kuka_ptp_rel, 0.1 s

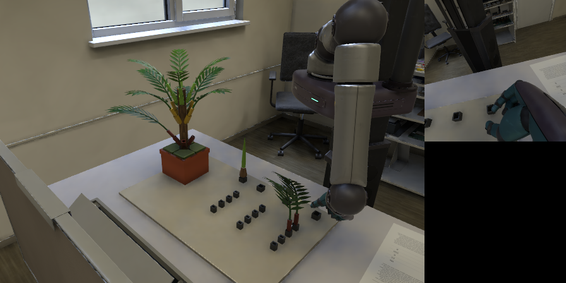R joints -62 75 4 88 1 64 -105, 188 232 97, 25 -68 -69, -97 -14 -20, 9, tips 15 30 124, 15 63 126, 6 44 74, -10 41 66, -22 39 59. Torso joints 826. Base. Camera 666 879 673, -22 -86 -45, -97 25 -1

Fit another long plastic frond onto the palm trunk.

PTP_REL {A1 -0.86, A2 3.33, A3 -0.37, A4 -5.20, A5 -1.91, A6 5.40, A7 -2.79}
GRIP(8.2)
